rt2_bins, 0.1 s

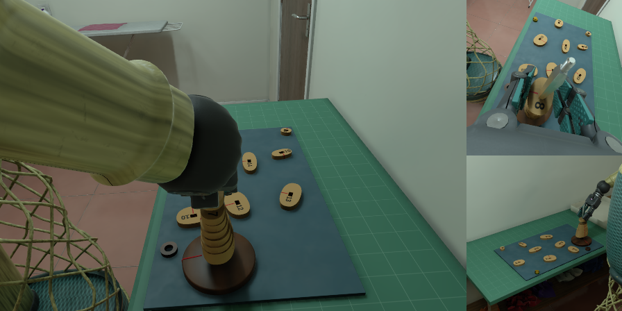R 636 -240 202, 2 72 -70, 100 -3 -1, 42. Camera 653 -638 498, 5 84 -54, 99 -9 -5

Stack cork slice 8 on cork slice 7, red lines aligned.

0 128 128 123 128 128 128 173
